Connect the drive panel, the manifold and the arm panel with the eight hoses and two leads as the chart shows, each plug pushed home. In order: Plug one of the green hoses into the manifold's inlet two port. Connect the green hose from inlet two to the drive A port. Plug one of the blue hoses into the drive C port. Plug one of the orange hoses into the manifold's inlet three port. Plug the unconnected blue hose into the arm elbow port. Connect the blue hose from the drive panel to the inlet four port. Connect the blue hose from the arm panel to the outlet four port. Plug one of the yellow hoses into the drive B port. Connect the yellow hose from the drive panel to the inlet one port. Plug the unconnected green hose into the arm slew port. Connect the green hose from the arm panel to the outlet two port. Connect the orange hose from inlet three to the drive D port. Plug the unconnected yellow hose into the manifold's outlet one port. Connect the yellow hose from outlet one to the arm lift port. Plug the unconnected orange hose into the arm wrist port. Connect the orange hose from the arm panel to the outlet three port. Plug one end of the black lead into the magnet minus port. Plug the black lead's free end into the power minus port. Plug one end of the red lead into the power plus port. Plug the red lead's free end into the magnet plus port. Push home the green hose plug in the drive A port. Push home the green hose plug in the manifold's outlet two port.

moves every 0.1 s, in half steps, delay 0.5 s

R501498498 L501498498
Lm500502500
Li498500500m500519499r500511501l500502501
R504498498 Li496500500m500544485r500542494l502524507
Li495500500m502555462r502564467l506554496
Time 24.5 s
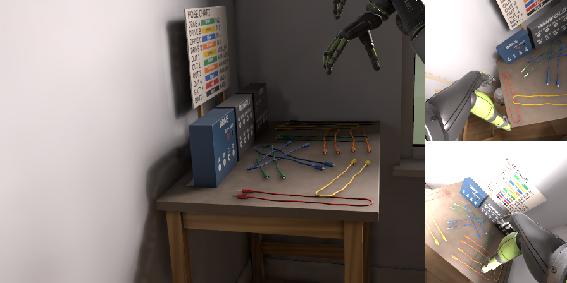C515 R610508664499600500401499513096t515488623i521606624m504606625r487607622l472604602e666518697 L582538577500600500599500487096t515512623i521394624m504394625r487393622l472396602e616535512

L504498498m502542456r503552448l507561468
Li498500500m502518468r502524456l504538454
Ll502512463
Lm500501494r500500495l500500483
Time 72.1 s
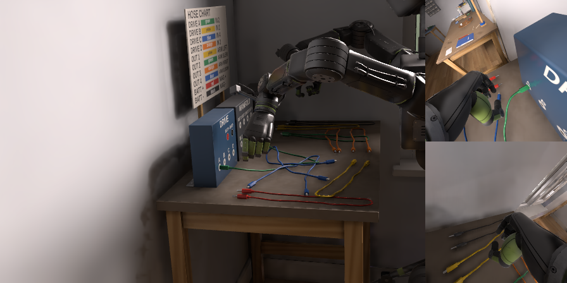C515 R585589756490597522591500541009t517530606i518564608m506544574r490541566l478539560e638531749 L514601602480597512531495595009t518470607i518436608m506457574r490460566l478461559e561530555

L532500505498448499500
L534498506498446499500
L535498504498446499500
L533498503498444499500e494502529
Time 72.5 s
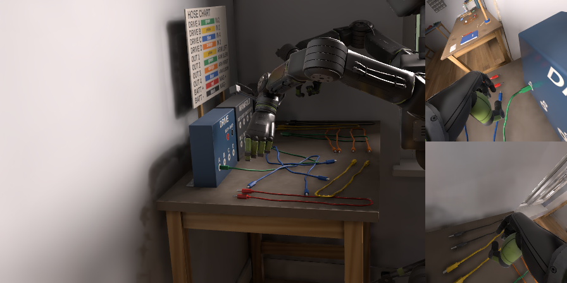C515 R585589756490597522591500541009t517530606i518564608m506544574r490541566l478539560e638531749 L516601602479597510522495597013t518473607i518434608m506457574r490460566l478461559e561530556

L533498503498444499500
L533498503499446497500
L533500503501446498500
L533500503500444500500
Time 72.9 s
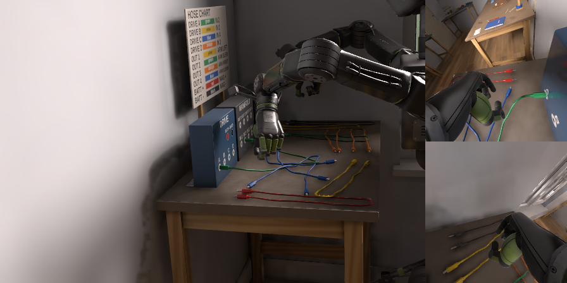C515 R585589756490597522591500541009t517530606i518564608m506544574r490541566l478539560e638531749 L523601603477597501483496598013t518473607i518433608m506457574r490460566l478461559e559531563

L533498503499444497500
L533498503501446498500
L533500503501446498500
L533500503501444498500e501500487
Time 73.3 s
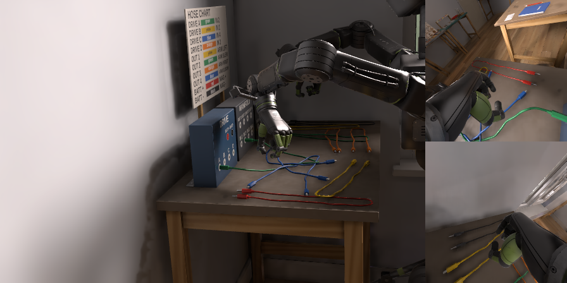C515 R585589756490597522591500541009t517530606i518564608m506544574r490541566l478539560e638531749 L530601604480598491445497583013t518473607i518433608m506457574r490460566l478461559e558532568

L531498502501444498500
L531498502501446498500
L531500502501446498500
L531498502501444498500
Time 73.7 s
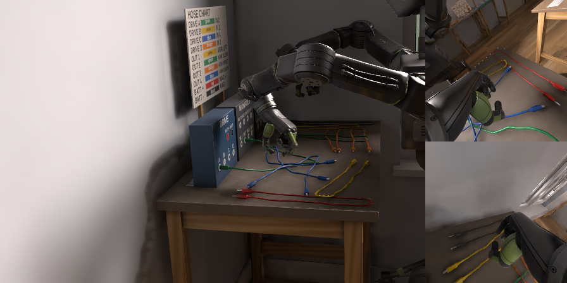C515 R585589756490597522591500541009t517530606i518564608m506544574r490541566l478539560e638531749 L537601605486598484416497554013t518473607i518433608m506457574r490460566l478461559e557534567

L532498500501444498500
L532502500501446498500
L534508501503446499500e513520443
L532514500503444499500
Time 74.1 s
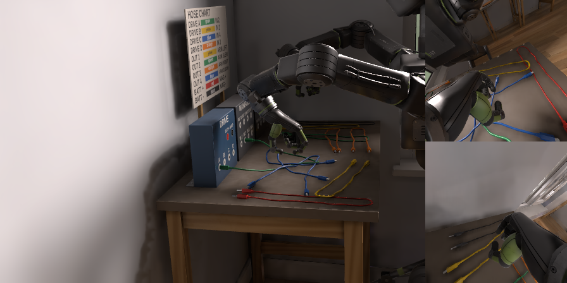C515 R585589756490597522591500541009t517530606i518564608m506544574r490541566l478539560e638531749 L544602606495598480401498515013t518473607i518433608m506457574r490460566l478461559e558534563

L530520501501446498500
L528520503501452498500e517526447
L522516502503464499500e515526455
L514510499502476501500e512518468
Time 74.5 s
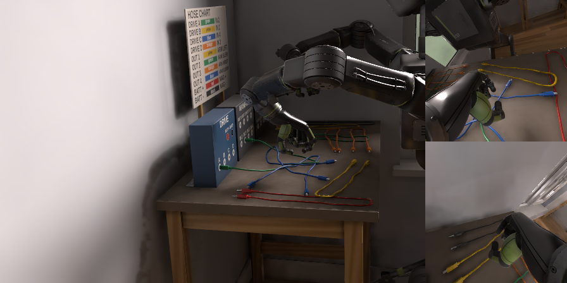C515 R585589756490597522591500541009t517530606i518564608m506544574r490541566l478539560e638531749 L551602606504598480404499473013t518473607i518433608m506457574r490460566l478461559e560534554

L508504498500488500500e506506485
hold
hold
hold
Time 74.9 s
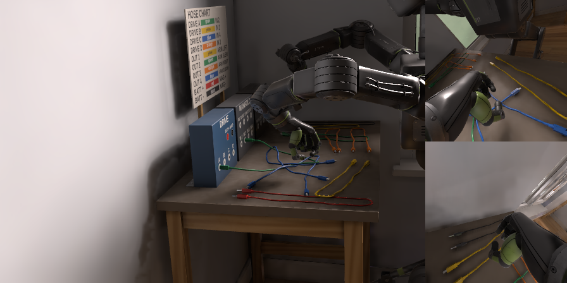C515 R585589756490597522591500541009t517530606i518564608m506544574r490541566l478539560e638531749 L558607607512598484421500439013t518473607i518433608m506457574r490460566l478461559e563539541

hold
L510508492502498501500
L520520482502496501500
L529532471500496500500e515528467
L531540467500496500500e517536464
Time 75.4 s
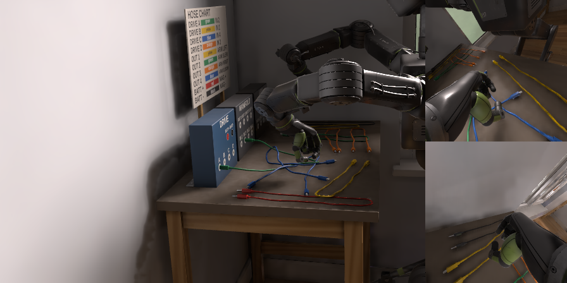C515 R585589756490597522591500541009t517530606i518564608m506544574r490541566l478539560e637531749 L559608607513598486426500433013t518473607i518433608m506457574r490460566l478461559e565541537

L523538477500496500500e513528475
L513532487
L505524496
L503516499
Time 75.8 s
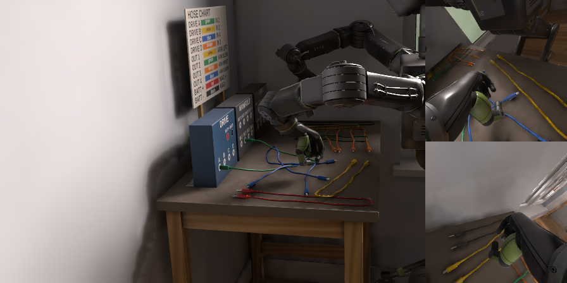C515 R585589756490597522591500541009t517530606i518564608m506544574r490541566l478539560e637531749 L562611605513598486427500432013t518473607i518433608m506457574r490460566l478461559e566543535

L502508501
hold
hold
hold
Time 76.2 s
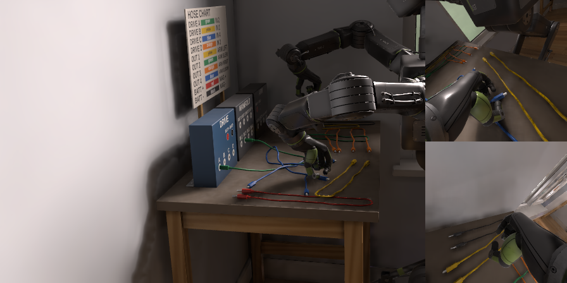C515 R585588756490597522591500541009t517530606i518564608m506544574r490541566l478539560e637531749 L566619600513598486428500430013t518473607i518433608m506457574r490460566l478461559e569548529

Lt499495500i500505500
L501498498
Li501505500
Li501505500
Lt501499500i501505500
Lt500502500i500505500
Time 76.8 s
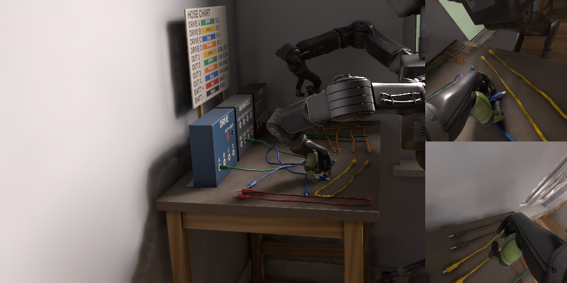C515 R585589756490597522591500541009t517530606i518564608m506544574r490541566l478539560e637531749 L566621601513598486428500430013t518473607i518433608m506457574r490460566l478461559e568549529

Lt500504500i500505500
Lt500500499i500501499
Lt501493497i501505496m500500498r500500498l501499499
Lt501486494i502510493m500500497r500500497l501500497
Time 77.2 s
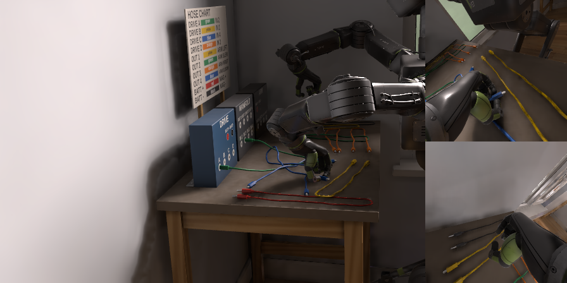C515 R585589756490597522591500541009t517530606i518564608m506544574r490541566l478539560e637531749 L566621600513598486428500430005t517468607i518439608m506457574r490460566l478461559e569549529

Lt502484493i503513492m500500497
Lm500500497r500500497l501500497
Li503514492m500500497r500500497
Lt502486493m500500497l501499498
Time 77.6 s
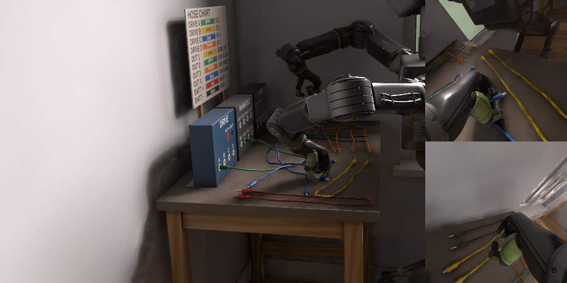C515 R585589756490597522591500541009t517530606i518564608m506544574r490541566l478539560e637531749 L566621600513598486428500430005t517470607i519444608m506457574r490460566l478461559e569549529

Lm500500497r500500497l500500498
Lm500500497l500500498
hold
Lm500500497r500499497l500499498
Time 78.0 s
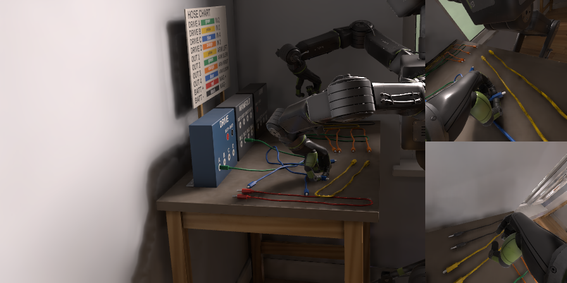C515 R585589756490597522591500541009t517530606i518564608m506544574r490541566l478539560e637531749 L566621600513598486428500430000t517466605i519444607m506457571r490460563l479461556e569549529

L503494499
L503490499
L500480500500502500500m500499498r500499499l500499499
L497470501500506500500
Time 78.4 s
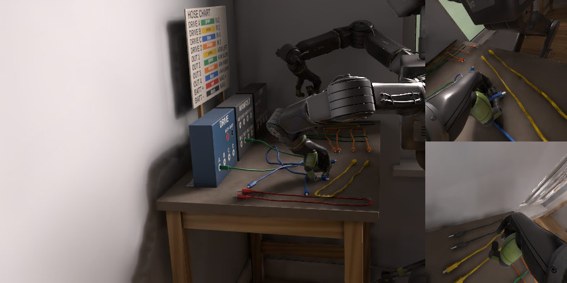C515 R585589756490597522591500541009t517530606i518564608m506544574r490541566l478539560e637531749 L566621600513598486428500430000t518465606i519444607m506457567r490460560l479461554e569549529

L490468501499518502500
L484472504499532502500m500499500r499499499l500499499
L475476506500542500500
L473482507500550500500
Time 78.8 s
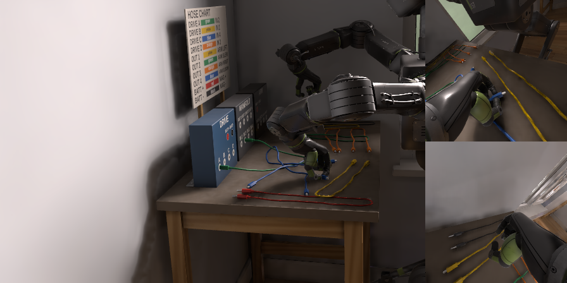C515 R585589756490597522591500541009t517530606i518564608m506544574r490541566l478539560e637531749 L566620600513598486428500431000t518465606i519444608m507457564r490459557l479460552e569549529

L471484506501554503500
L471486506501556503500
L471486506499556502500
L471486506499556502500e480484558
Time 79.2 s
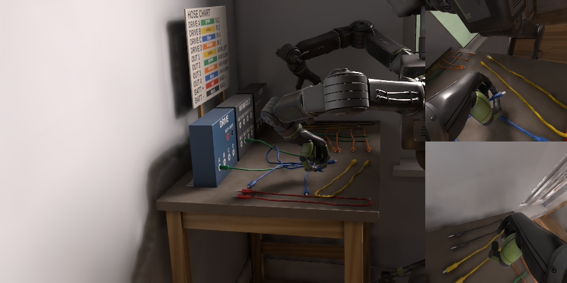C515 R585588756490597522591500541009t517530606i518564608m506544574r490541566l478539560e637531749 L563614601510598484417499444001t518465606i519444608m506455563r490458556l478458551e567547533

L469486505501554503500
L469486505501554503500
L471486506500556500500
L471486506500556500500
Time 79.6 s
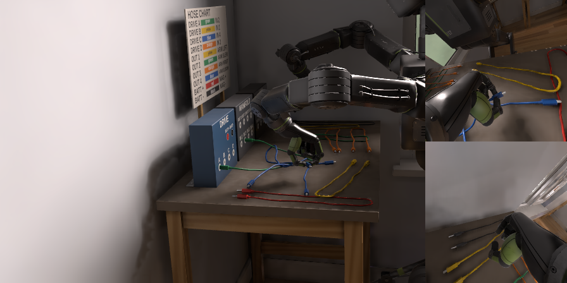C515 R585589756490597522591500541009t517530606i518564608m506544574r490541566l478539560e637531749 L556611602502598482402499482001t518465606i519444608m506455563r490458556l478458550e560545544

L472484509501556503500
L471482513501556503500e500470544
L473482519501554503500e503462546
L474482524502554501500e507460548
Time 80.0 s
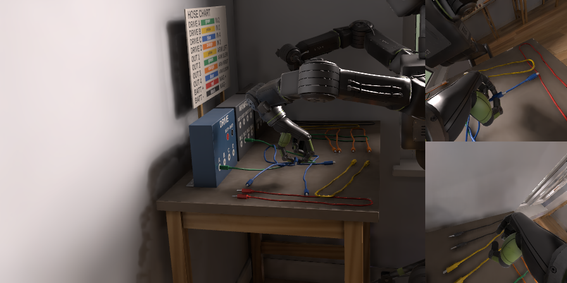C515 R585589756490597522591500541009t517530606i518564608m506544574r490541566l478539560e638531749 L548608604494598483403498523001t518465606i519444608m506455563r490458556l478458550e557542555

L475486527502556501500e506470541
L473490526502556501500e504484533
L473494526502556501500e502492524
L473496526502554501500
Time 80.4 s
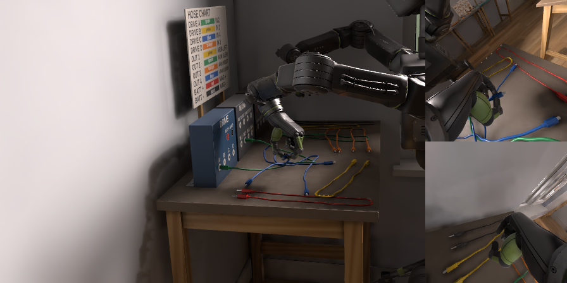C515 R585588756490597522591500541009t517530606i518564608m506544574r490541566l478539560e638531749 L541604606487598488421497561001t518465606i519444608m506455563r490458556l478458550e555539564

L475500527502554501500
L475504527502556501500
L473512526502556501500
L473524526503556499500
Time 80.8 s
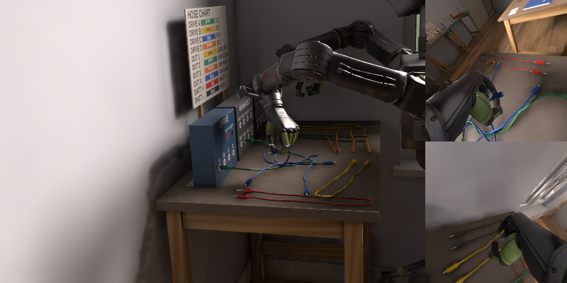C515 R585589756490597522591500541009t517530606i518564608m506544574r490541566l478539560e638531749 L535602613483598495452496588001t518465606i519444608m506455563r490458556l478458550e557533572

L475530522503548499500
L477530519502540501500
L483522513500528500500
L489510507500514500500
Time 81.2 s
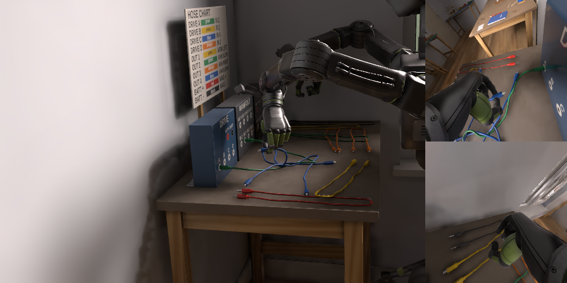C515 R585589756490597522591500541009t517530606i518564608m506544574r490541566l478539560e638531749 L529603619482598503492496600001t518465606i519444608m506455563r490458556l478458550e557532576

L495502501
hold
L501498498502500501500
hold
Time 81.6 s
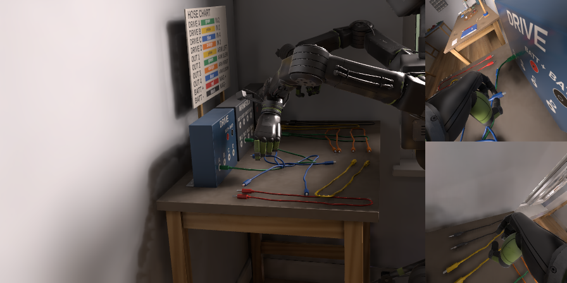C515 R585589756490597522591500541009t517530606i518564608m506544574r490541566l478539560e638531749 L523609625485598509526495596001t518465606i519444608m506455563r490458556l478458550e556535576

Lt501487493i503515490r500499500
hold
hold
hold
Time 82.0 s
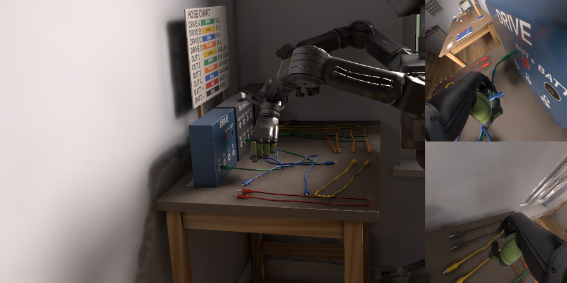C515 R585589756490597522591500541009t517530606i518564608m506544574r490541566l478539560e638531749 L522610625486598510529495595001t518465606i519444608m506455563r490458556l478458550e555536577

hold
hold
hold
hold
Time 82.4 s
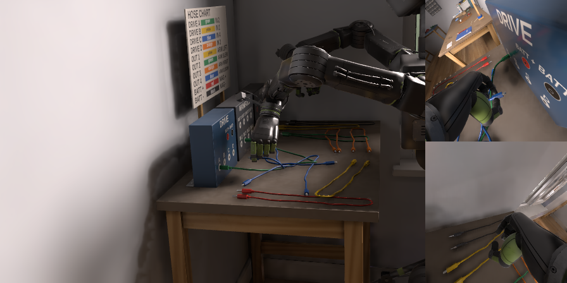C515 R585589756490597522591500541009t517530606i518564608m506544574r490541566l478539560e638531749 L522610625485598510530495595001t517465606i519444608m506455563r490457556l478458550e555536577

hold
L487498502
L472498509499498502500
L461498512501496503500
L457498514501496503500
L462498513
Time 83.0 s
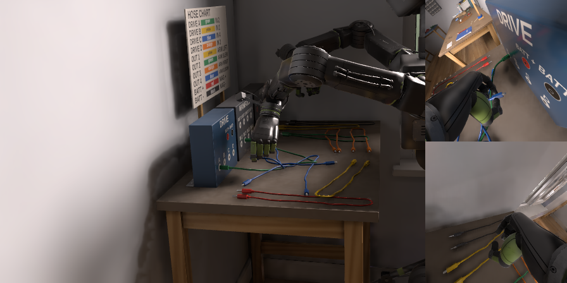C515 R585589756490597522591500541009t517530606i518564608m506544574r490541566l478539560e638531749 L522610625485598510530495595001t517465606i519444608m506455563r490457556l478458550e555536577

L472498509
L479498504
L485498503
L489498503
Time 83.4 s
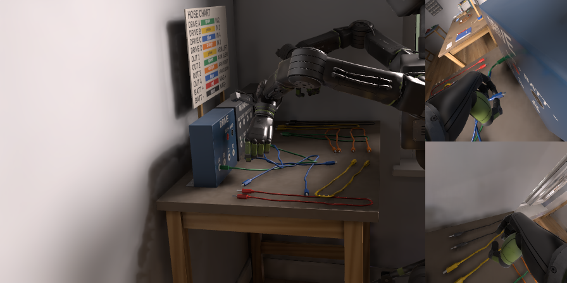C515 R585589756490597522591500541009t517530606i518564608m506544574r490541566l478539560e638531749 L517610627485598510528495596001t517465606i519444608m506455563r490457556l478458550e555537580

L490498501
L493498500
L495498501
hold
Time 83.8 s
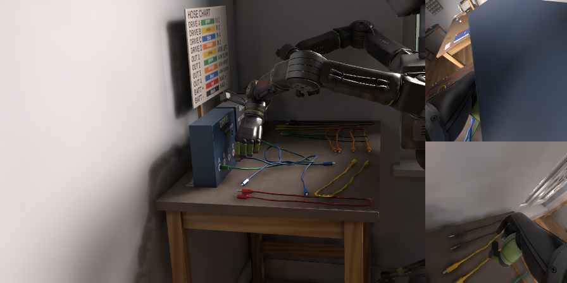C515 R585589756490597522591500541009t517530606i518564608m506544574r490541566l478539560e638531749 L510610630484598510527495596001t517465606i519444608m506455563r490457556l478458550e554540584

hold
hold
L496496502
L494496503
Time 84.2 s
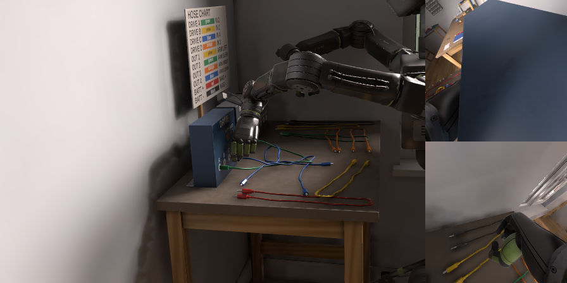C515 R585589756490597522591500541009t517530606i518564608m506544574r490541566l478539560e638531749 L508610630484598510527495596001t517465605i519444608m506455563r490457556l478458550e554540585

L494496503t503488494
L492496502
L494498503502500501500
L494498503
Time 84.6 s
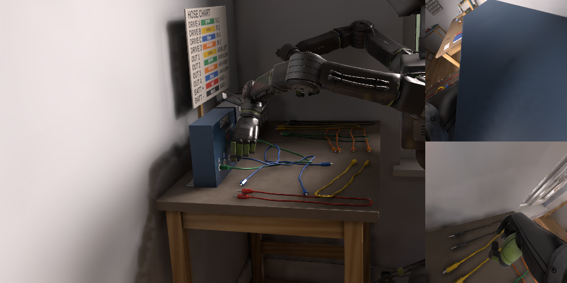C515 R585589756490597522591500541009t517530606i518564608m506544574r490541566l478539560e637531749 L507610630484598510527495596001t517465605i519444608m506455563r490457556l478458550e554541585

hold
hold
hold
L496496502
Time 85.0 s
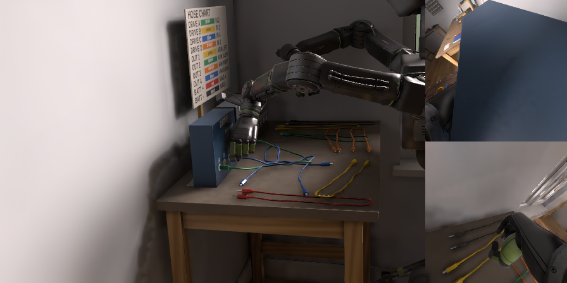C515 R585588756490597522591500541009t517530606i518564608m506544574r490541566l478539560e637531749 L507610630484598510527495596001t517465605i519444608m506455563r490457556l478458550e554541586

L494496503
L492496502
L494498503
L494498503
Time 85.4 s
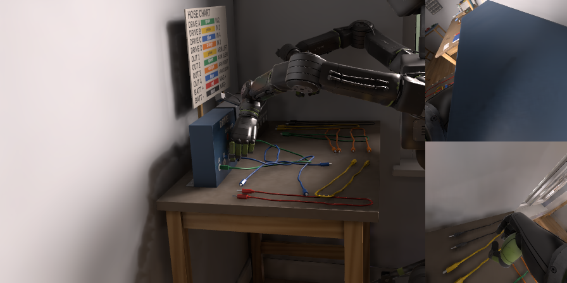C515 R585589756490597522591500541009t517530606i518564608m506544574r490541566l478539560e637531749 L506610631484598510527495596001t517465605i519444608m506455563r490457556l478458550e554541586

hold
hold
L502498501
L508498498
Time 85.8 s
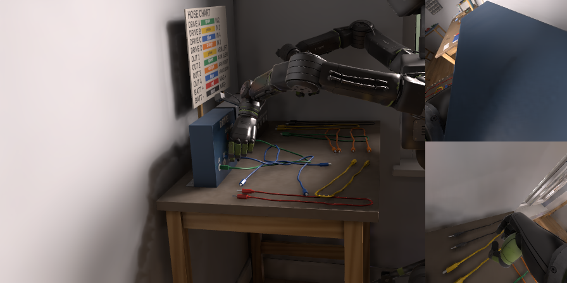C515 R585589756490597522591500541009t517530606i518564608m506544574r490541566l478539560e637531749 L506610631484598510527495596001t517465605i519444608m506455563r490457556l478458550e554541586

L508498498
hold
hold
Lt502490496i502512492
L503498499501500503500t500497499i500504498
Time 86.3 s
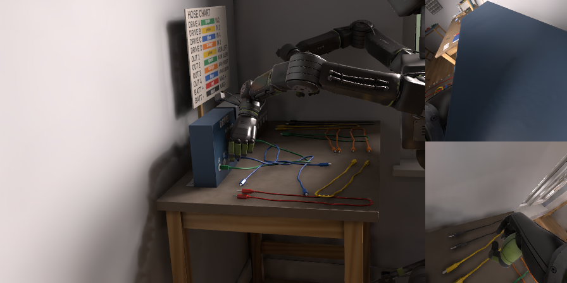C515 R585589756490597522591500541009t517530606i518564608m506544574r490541566l478539560e637531749 L506610631483598510527495596001t517465605i519444608m506455563r490457556l478458550e554541586

Lt500501500i500499500
Lt499503500i500497500
L501496498t500505500i500496500
L501494498499500497500t499506501i499493499m500501505r500500503l500502504
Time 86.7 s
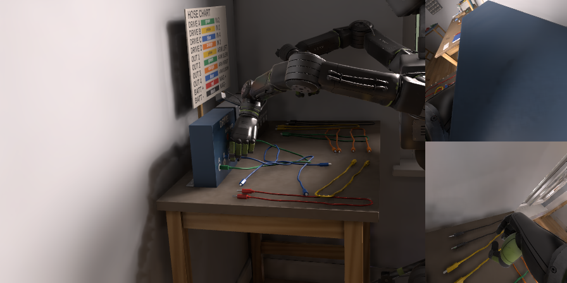C515 R585589756490597522591500541009t517530606i518564608m506544574r490541566l478539560e638531749 L506610631483598510527495596001t518465606i519444608m506455563r490457556l478458550e554541585

L502486497t499502500m500500506r500501504l500501503
L509480493i499497500m500500506r500502507l501502506e504484498
L525474489t500498500m500500506l501501502e507474483
L542472483501502503500m500501505r500500503l501502503
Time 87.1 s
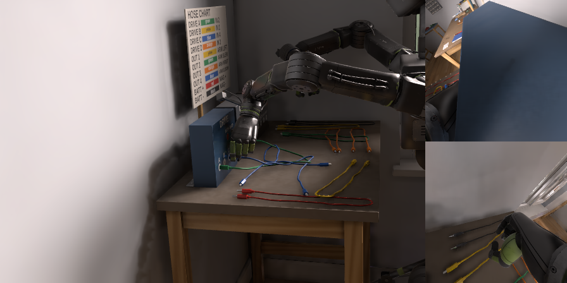C515 R585589756490597522591500541009t517530606i518564608m506544574r490541566l478539560e638531749 L507610631482598510527495596004t518467606i519442608m506455563r490457556l478458550e554540585

L560472477501506505500m500501504r500500502l501501503
L567474477501506505500r500500502l500500504
L552482482l500500502
L530490488502502501500r500500501
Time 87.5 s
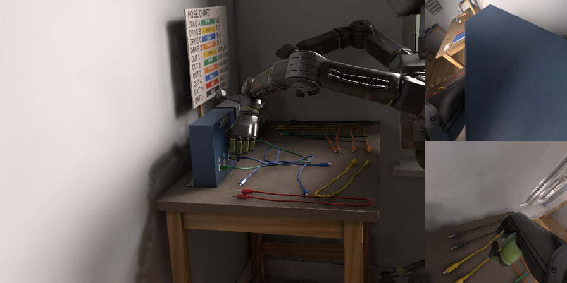C515 R585589756490597522591500541009t517530606i518564608m506544574r490541566l478539560e638531749 L507608631484598510527495596011t517471606i518436607m506455569r490459560l478460554e555539585

L513496494r500501501
L504496498500500500500
hold
hold
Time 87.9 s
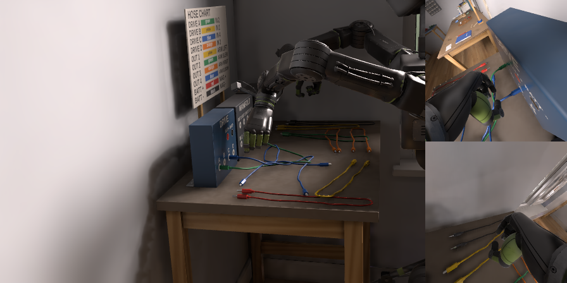C515 R585589756490597522591500541009t517530606i518564608m506544574r490541566l478539560e638531749 L519602627480597511530495595009t517470607i518436608m507457574r490459564l479461558e557532577

hold
R501500482500502500500t500496500i500503499 L514490488
R504504463500506500500 L529480475499500502500
R503508437500512500500 L549466460496500502500
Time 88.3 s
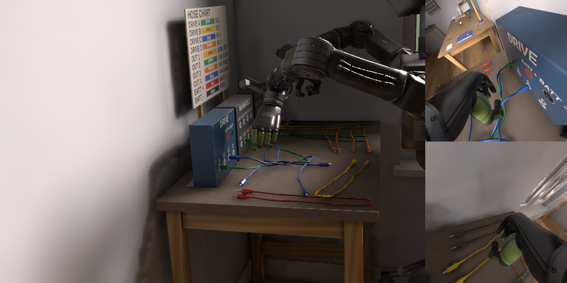C515 R585589756490597522591500541009t517530606i518564608m506544574r490541566l478539560e637531749 L523601626480597512531495595009t518470607i518436608m507457574r490460566l479461559e557531575

R504512414498516499500e467492481 L567454446496500502500
R505516401498516499500e461490475 L573448439496500502500
R505518396497518501500e458494473 L572448440496500502500e538452451
R504518395497520501500 L557460455e540448468
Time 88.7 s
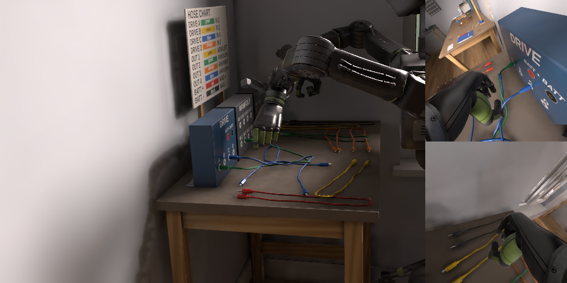C515 R585589754491597522592500540011t517529606i518566608m506544574r490541566l478539560e637531749 L525600624480597512531495595009t518470607i518436608m507457574r490460566l479461559e558530574

R503518397497520501500 L538474471497498501500e529464482
R503518397496518500500 L518488485
R504518395496518500500 L506494494
R504518395497518501500
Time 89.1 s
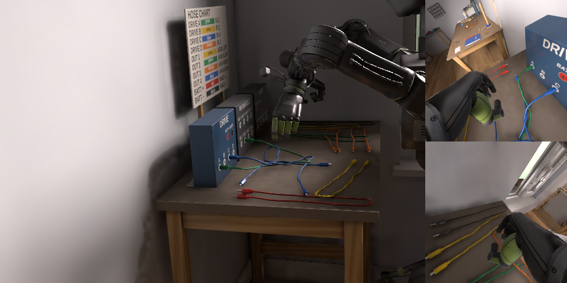C515 R586593735494597522596500529014t517527606i518567607m506544574r490541566l478539560e631529745 L538590613477597509531498595009t518470607i518436608m507457574r490460566l479461559e562524563

R506518395497518501500
R506518395497520501500e454500452
R505518396496520500500e454502448
R502518402496518500500
